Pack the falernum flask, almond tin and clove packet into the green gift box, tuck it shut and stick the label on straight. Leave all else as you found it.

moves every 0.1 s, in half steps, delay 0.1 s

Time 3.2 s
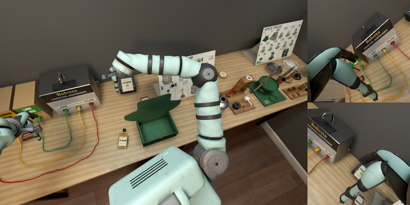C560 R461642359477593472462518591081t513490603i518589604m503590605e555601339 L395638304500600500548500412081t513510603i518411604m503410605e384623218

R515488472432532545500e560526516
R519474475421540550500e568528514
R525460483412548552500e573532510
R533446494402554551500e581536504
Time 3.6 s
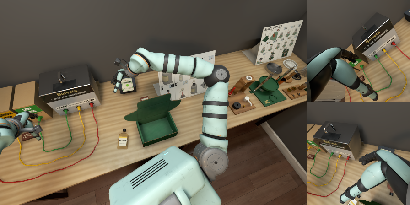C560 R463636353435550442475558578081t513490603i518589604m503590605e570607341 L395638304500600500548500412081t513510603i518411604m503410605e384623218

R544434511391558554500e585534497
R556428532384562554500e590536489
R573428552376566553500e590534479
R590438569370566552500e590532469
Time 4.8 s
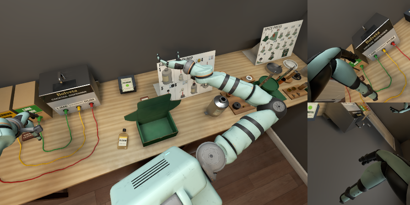C560 R532630392480522595402486483081t513490603i518589604m503590605e622620311 L395638304500600500548500412081t513510603i518411604m503410605e384623218

R597586474399558551500
R583580462408554547500
R567570453418550543500
R553560451429546538500
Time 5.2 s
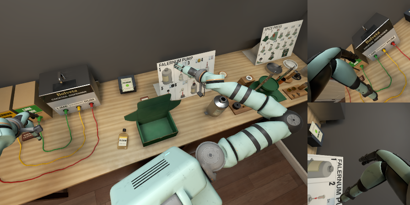C560 R550648386495573568416461537081t513490603i518589604m503590605e627620301 L395638304500600500548500412081t513510603i518411604m503410605e384623218

R542548451438540533500
R532538455449534528500
R524528461460528520500
R515518470470520513500
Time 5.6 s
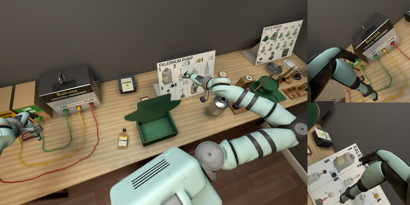C560 R559660374489594532442468575081t513490603i518589604m503590605e629618292 L395638304500600500548500412081t513510603i518411604m503410605e384623218

R509508482481514508500
R503502491
hold
hold
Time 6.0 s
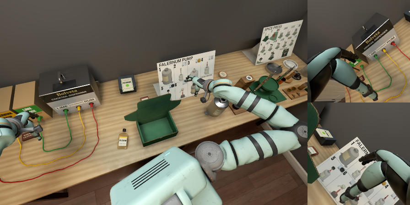C560 R560662371487597522450474583081t513490603i518589604m503590605e629617290 L395638304500600500548500412081t513510603i518411604m503410605e384623218

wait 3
R502494496 L500498497
hold
hold
R500496497
hold
R499496498500498500500 L503498498500502500500t500498501i500502501m500503500
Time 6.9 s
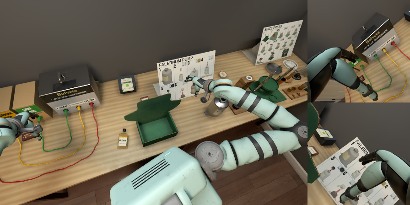C560 R560662371487597522450474583081t513490603i518589604m503590605e629617289 L395638304500600500548500412081t513510603i518411604m503410605e384623218

R496498501499490498500 L512508499500510500500t500495501i500505501m500505500
R491498504495482496500 L526522502500520500500m500505500
R485498506493474493500 L534532503500530500500t500495501i500504501
R480498507492468489500 L539538504500536500500t500499500i500501500
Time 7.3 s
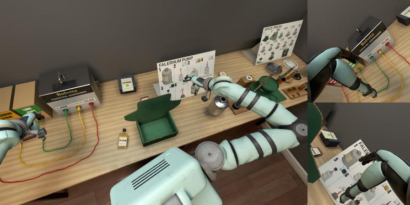C560 R558662372487598517439479576081t513490603i518589604m503590605e628618294 L400643304500600500534500406077t513505604i518416605m503415605e383625217

R480498507492466489500 L542542505499538498500
R480498507491464491500 L545542505499538498500i500499500
R480498507491464491500 L545540505502538499500i500499500
R480498507492466489500 L544540504502538499500
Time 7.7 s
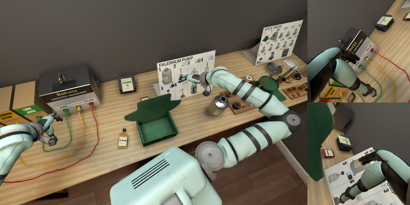C560 R554662373491599509421488560081t513490603i518589604m503590605e627619301 L409652306500600499509499400077t513505604i518416606m503416605e382629218

R480498507492466489500 L544542504499536498500
R480498507493468490500 L542542505499536498500
R485498506494474492500 L542540505502538499500
R490498502495482496500 L544540504502538499500
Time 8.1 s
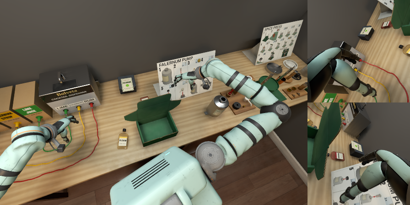C560 R550662375498600501408498538081t513490603i518589604m503590605e622621312 L418661308500600500480500402077t513505604i518416606m503416605e381635221

R494498499499490498500 L544542504500538500500
L544540504500538500500
R500496497500500500500 L544540504500538500500
L544542504499538498500
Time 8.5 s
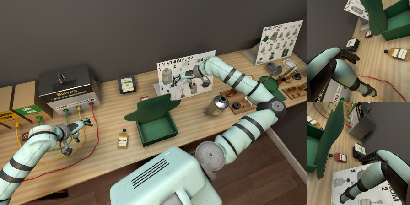C560 R549662375500600500405500532081t513490603i518589604m503590605e620621315 L429672309499600500449500414077t513505604i518416606m503416605e381646229

L544542504499536498500
L542540505500536500500
L542540505502538499500
L544542504502538499500
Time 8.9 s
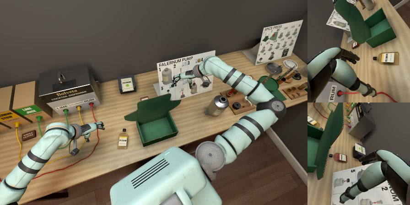C560 R549662375500600500405500532081t513490603i518589604m503590605e620621315 L439682311500600500426500433077t513505604i518416606m503416605e383655237

L544542504500538500500
L544540504500538500500
L542540505500536500500
L542540505500536500500
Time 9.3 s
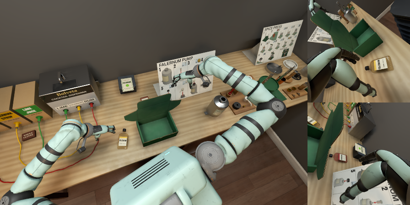C560 R549662375500600500405500532081t513490603i518589604m503590605e620621315 L449692312500600499410500457077t513505604i518416606m503416605e388663246

L542540505502538499500
L542542505502538499500
L544540504500536500500
L541538503501534502500
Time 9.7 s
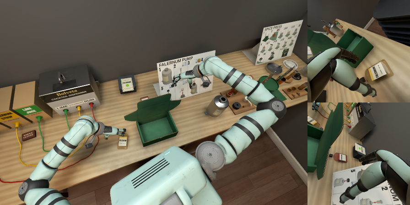C560 R549662375500600500405500532081t513490603i518589604m503590605e620621315 L457701314501600499402500482077t513505604i518416606m503416605e392669253

L534530503501530502500
L524522500500522500500
L512512499502512499500
hold
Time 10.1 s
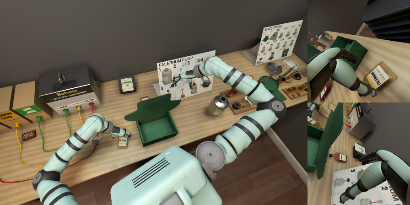C560 R549663375499600500405500532081t513490603i518589604m503590605e620621315 L464708315500600499400500502077t513505604i518416606m503416605e399674260

hold
hold
hold
L500496497
L499506498
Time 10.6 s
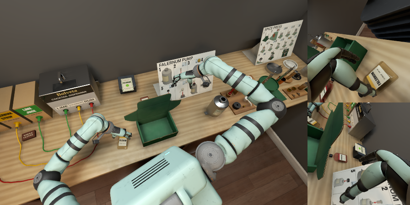C560 R549662375499600500405500532081t513490603i518589604m503590605e620621315 L464708315500600500400500502077t513505604i518416606m503416605e399674260

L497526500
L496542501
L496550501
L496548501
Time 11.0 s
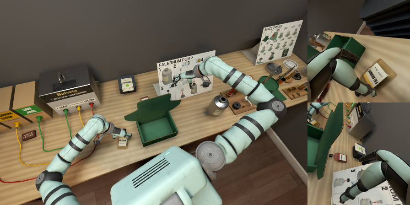C560 R549663375499600500405500532081t513490603i518589604m503590605e620621315 L464715316500600500400500502077t513505604i518416606m503416605e401679259

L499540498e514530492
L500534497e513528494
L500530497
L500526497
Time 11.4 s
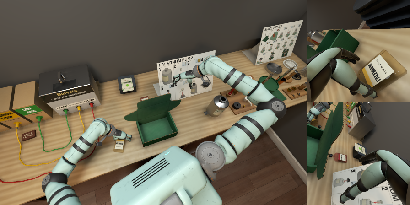C560 R549662375499600500405500532081t513490603i518589604m503590605e620621315 L463723316500600500400500502080t513509603i518416606m503416605e403684258

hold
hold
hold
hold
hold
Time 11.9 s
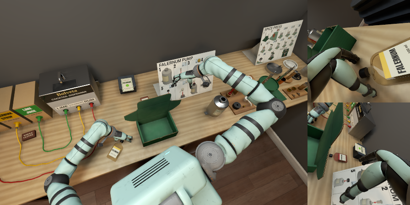C560 R549662375499600500405500532081t513490603i518589604m503590605e620621315 L464727316500600500400500502077t513506604i518416606m503416605e404686257

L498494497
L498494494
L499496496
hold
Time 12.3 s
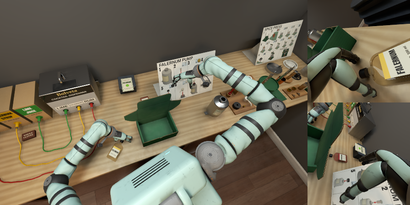C560 R549663375499600500405500532081t513490603i518589604m503590605e620621315 L463726316500600500400500502077t513506604i518416606m503416605e403686257

hold
L499472498
L500450497501498502500
L499458496506488501500
L498472494512478499500
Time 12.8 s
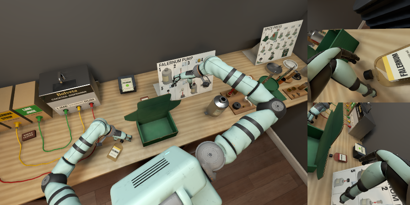C560 R549662375499600500405500532081t513490603i518589604m503590605e620621315 L464721316499600500400499502077t513506604i518416606m503416605e402683258

L497482492514472500500
L497490492516468501500
L497492492517468503500
L499492491515468504500
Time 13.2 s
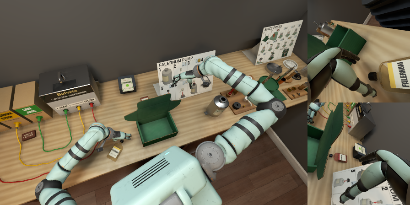C560 R549662375499600500405499532081t513490603i518589604m503590605e620621315 L463717315498599510402500481077t513506604i518416606m503416605e398683251

L499494491513468505500e499520471
L499496491513468505500
L498496490513466505500
L496498491513466508500
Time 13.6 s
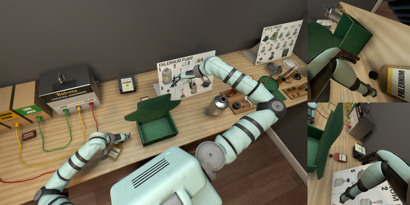C560 R549663375499600500405500532081t513490603i518589604m503590605e620621315 L463716314489597520411500454077t513506604i518416606m503416605e398688243

L496498491513466508500
L498498490510466508500
L499500491509466509500
L499500491507466507500
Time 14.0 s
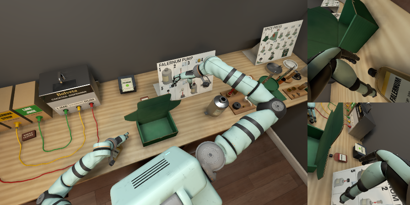C560 R549662375499600500405500532081t513490603i518589604m503590605e620621315 L462716313479595524425500434077t513506604i518416606m503416605e399691241

L499498491507466507500
L497500492506464508500
L498500494505464507500e540536509
L498498494503464505500
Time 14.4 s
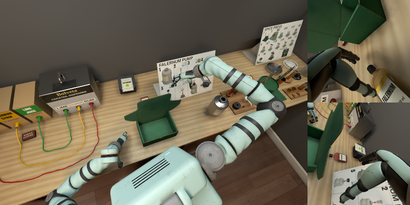C560 R549662375499600500405500532081t513490603i518589604m503590605e620621315 L461717311466592520448500415077t513506604i518416606m503416605e407700242

L498498494501464504500
L497498495501464504500
L497500495501464502500
L498498494500464500500
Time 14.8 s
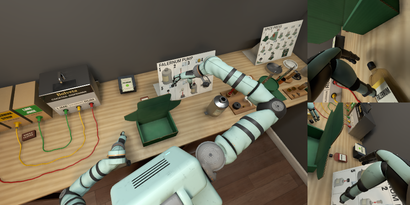C560 R549662375499600500405500532081t513490603i518589604m503590605e620621315 L460717310460591512470500404077t513506604i518416606m503416605e415705244

L497498495499464498500
L497498495499464498500
L497498495500464497500
L495498493501464494500
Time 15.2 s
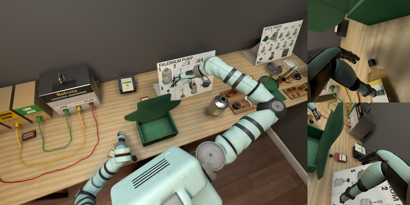C560 R549662375499600500405500532081t513490603i518589604m503590605e620621315 L459717309460591501498500400077t513506604i518416606m503416605e430714243

L494498492501464494500
L494498492503466493500
L493496490503466491500
L492496489503466491500e551508493
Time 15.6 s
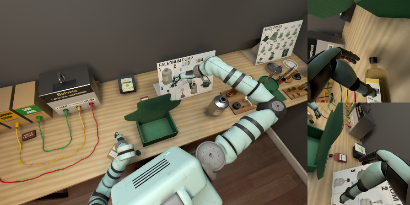C560 R549663375499600500405500532081t513490603i518589604m503590605e620621316 L458717308466594491526500403077t513506604i518416606m503416605e444719241

L491498487505466489500e544506494
L491498487505466489500e537504494
L490496485508466490500e528502495
L490496482508466490500e524502493
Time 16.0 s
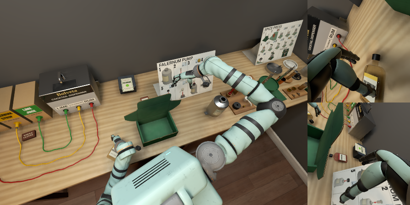C560 R549663375499600500405500532081t513490603i518589604m503590605e620621316 L457717306477596486551500414077t513506604i518416606m503416605e455720239

L490498482509468489500e526502489
L490498482510468490500e527502486
L491500484510466490500e522502487
L492504486512468489500e518504487
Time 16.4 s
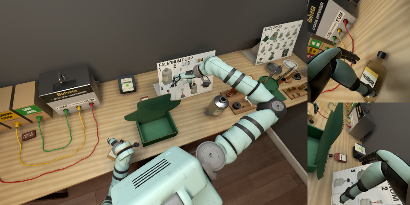C560 R549662375499600500405500532081t513490603i518589604m503590605e620621316 L455717302489599489571500430077t513506604i518416606m503416605e461721236

L491506487513468491500
L492510489514468492500
L497518492511478495500
L499526496505488497500
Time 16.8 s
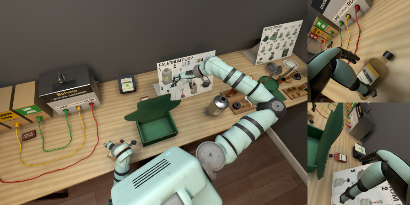C560 R549662375499600500405500532081t513490603i518589604m503590605e620621316 L454719300499600498588500452077t513506604i518416606m503416605e463722232

L499532496502494499500
L498534497
L498522497
hold
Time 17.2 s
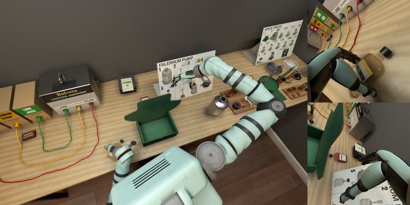C560 R549662375499600500405500532081t513490603i518589604m503590605e620621316 L454726300499600500590501455077t513506604i518416606m503416605e460723229

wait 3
Lt500494500i500504500m500505500
L499498498
Lt500494500i500504500m500505500
Lt499495500i500503500m500505500
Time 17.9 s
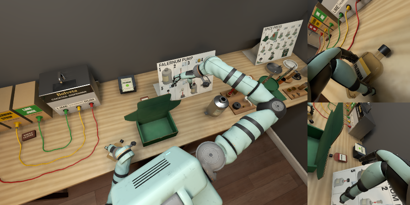C560 R549662375499600500405500532081t513490603i518589604m503590605e620621316 L454727300499600500589500455067t513500604i518420606m504420605e459723228

Lt499494500i500504500m500505500
Lt500494500m500505500
Lt500499500i500503500m500505500
Lt500501500i500503500m500505500
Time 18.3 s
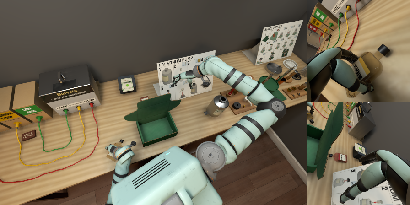C560 R549663375499600500405500532081t513490603i518589604m503590605e620621316 L454727300499600500589500455059t513496604i518425606m504425605e459723228

Li500503500m500500501
Li500503500m500499500
Li500503500m500499500
Lt500494500i500502500m500502500
Lt501485500i500507500m500505500
Lt501477498i500512499m500508499
L499490498t501477498i500514499m500509499e495498506
L500474500500504500500t501477497i500515499m500510499e496496515
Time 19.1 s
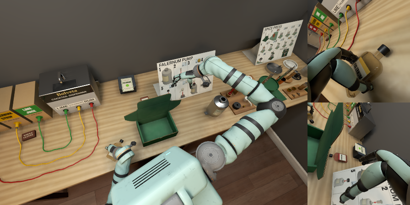C560 R549662375499600500405500532081t513490603i518589604m503590605e620621316 L454726300499600500589500455055t513494605i518427605m504426605e458723229

L501466502500514500500e496498515
L499470506502526499500i499515499e484498511
L497478507502532499500e464498508
L497484507500536500500
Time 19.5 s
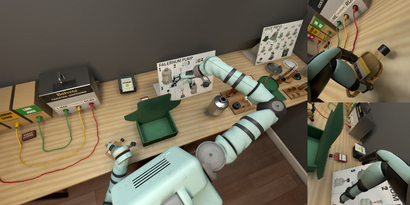C560 R549663375499600500405500532081t513490603i518589604m503590605e620621316 L454721301500600500582500443055t513494605i518427605m504427605e457722231

L499486508500536500500
L499488508500536500500
L499488508500538500500
L499486508502538499500e429482510
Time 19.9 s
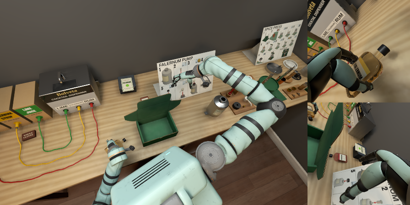C560 R549662375499600500405500532081t513490603i518589604m503590605e620621316 L454719304499600500563500422055t513494605i517427605m503427605e445721232

L499486508502538499500e426478510
L500486510500536500500e434476510
L502486510499536498500e443474513
L507482510500538497500
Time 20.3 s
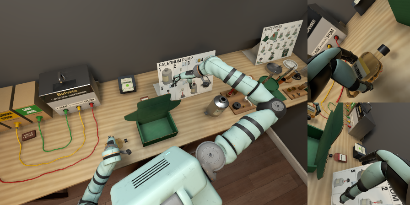C560 R549662375499600500405500532081t513490603i518589604m503590605e620621315 L454716307499600500534500406055t513494605i517427605m503427605e427715235

L515476511502538499500
L525470514500538500500e464470532
L534464518500536500500e472468544
L543458519500536497500e491474553
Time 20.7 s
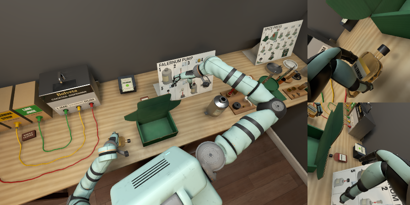C560 R549662375499600500405500532081t513490603i518589604m503590605e620621315 L458712310499600500509500400055t513494605i517427605m503427605e421711239

L548454520500538497500
L551452521500538500500
L556454524500536500500
L566460525502536499500
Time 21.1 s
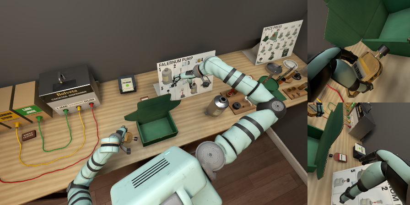C560 R549663375499600500405500532081t513490603i518589604m503590605e620621315 L471701316499600500477500403055t513494605i517427605m503427605e421703256

L578472528502534499500
L592488534500526497500e537470560
L600500535500520497500e525452563
L599504533502518499500e519440565
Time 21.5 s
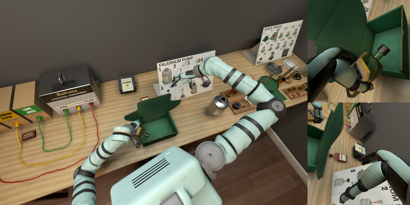C560 R549662375500600500405500532081t513490603i518589604m503590605e620621315 L491699324500600500457500410055t513494605i517427605m503427605e428694270

L584504529502516499500e517440556
L565502523500512497500e514446544
L542500512500508497500e508462529
L517498503e504484512
